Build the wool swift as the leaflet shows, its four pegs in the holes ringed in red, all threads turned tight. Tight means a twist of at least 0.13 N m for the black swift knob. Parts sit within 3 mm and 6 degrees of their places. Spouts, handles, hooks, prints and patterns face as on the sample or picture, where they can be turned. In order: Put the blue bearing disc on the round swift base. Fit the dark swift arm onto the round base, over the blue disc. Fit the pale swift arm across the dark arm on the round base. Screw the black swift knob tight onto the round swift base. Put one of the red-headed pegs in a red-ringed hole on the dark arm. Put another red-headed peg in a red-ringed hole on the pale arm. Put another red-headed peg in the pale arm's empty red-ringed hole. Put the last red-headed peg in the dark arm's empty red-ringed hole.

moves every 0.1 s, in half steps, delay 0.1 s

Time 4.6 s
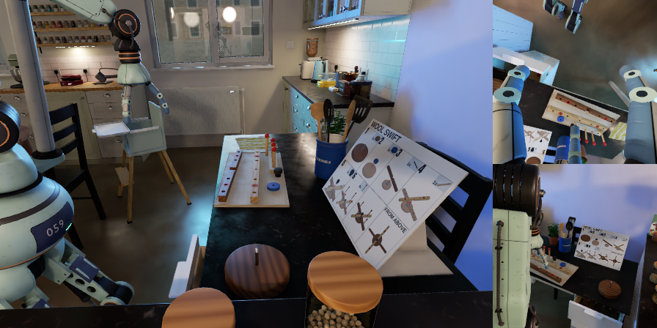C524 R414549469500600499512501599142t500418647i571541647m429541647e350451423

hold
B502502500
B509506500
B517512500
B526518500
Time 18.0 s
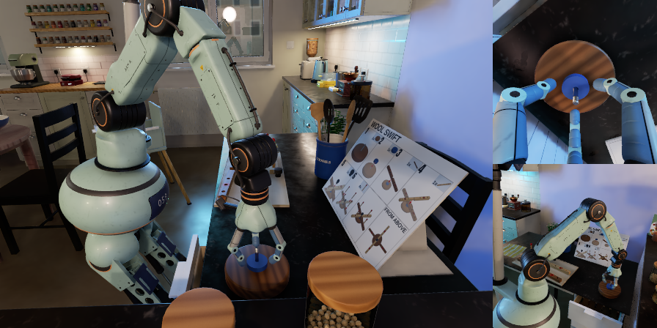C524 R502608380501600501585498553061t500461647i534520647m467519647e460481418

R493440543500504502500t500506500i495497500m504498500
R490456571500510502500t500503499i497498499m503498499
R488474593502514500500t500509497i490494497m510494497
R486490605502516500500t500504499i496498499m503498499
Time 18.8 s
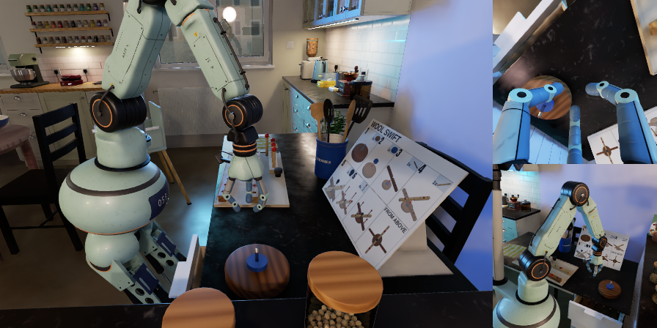C524 R496600417501600500593499537046t500468647i527515646m473515646e452466440

R484506605502516500500t500498500
R484506605502516500500
R484506605502516500500
R486504605502516500500
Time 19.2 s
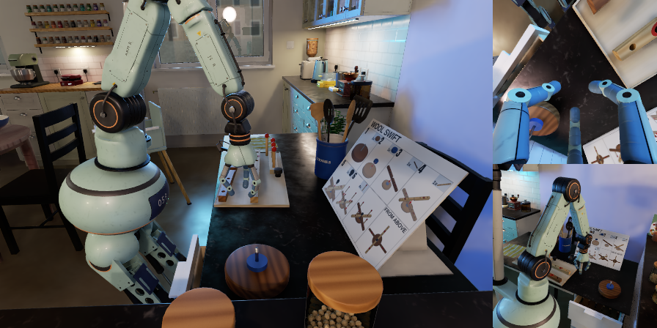C524 R493602439501600499597499525050t500467647i529517647m471516647e450463450

R486504605502516500500
R486506607502516500500
R484506605502516500500
R486506605502516500500
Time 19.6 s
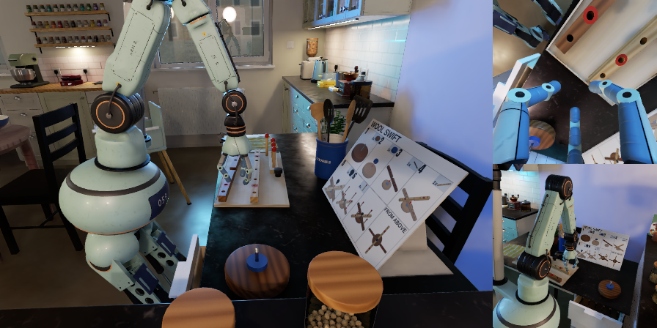C524 R490603462501600499599499514050t500466647i529517647m471517647e450462459

R486504607502516500500
R484506607502516500500
R484506607502516500500
R486508605502516502500
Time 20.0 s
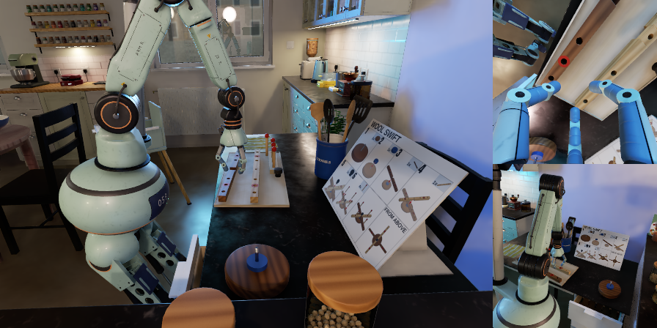C524 R486604485501600499600499502050t500466647i529517647m471517647e450463469

R486512603502516502500
R487518597502516500500
R489526587502514500500
R491534563502510500500
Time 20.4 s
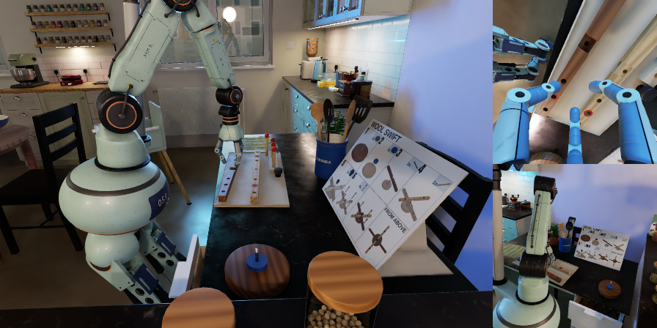C524 R483607506500600499600500490050t500466647i529517647m471517647e453467481

R495540542502506500500
R497534520
R499524504
R500512500
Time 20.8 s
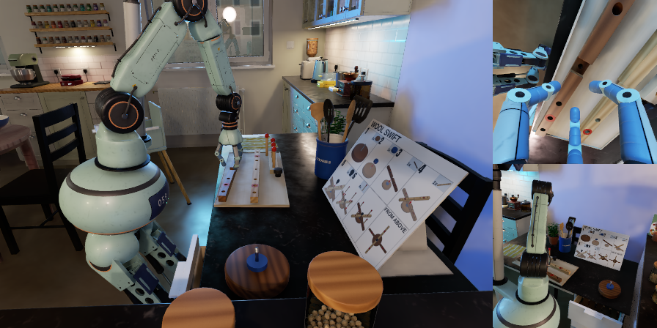C524 R482614511500600499599500488050t500466647i529517647m471517647e457472487

R500506500
hold
hold
hold
R500512500
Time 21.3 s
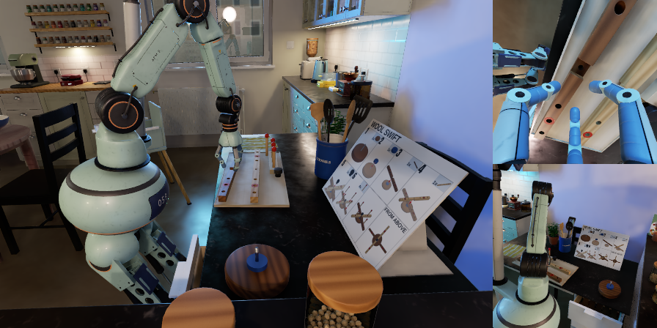C524 R482615511500600500599500488050t500466647i529517647m471517647e458472487

R500526500
R502536500
R502538500
R500532500
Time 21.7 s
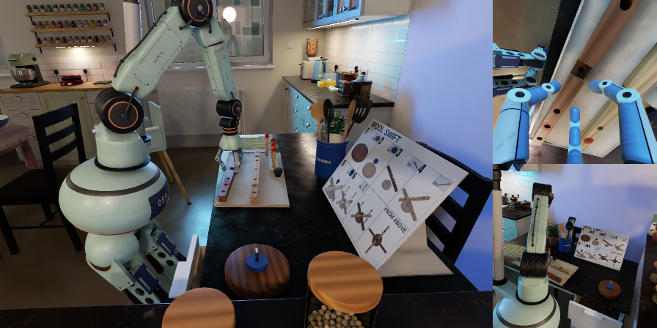C524 R482621511500600499599500488050t500466647i529517647m471517647e462477490

R500524500t500506500i495497500m505497500
Rt500512500i489494500m511494500
Rt500509500i492496500m508496500
R500500500t500507497i490494496m510494496
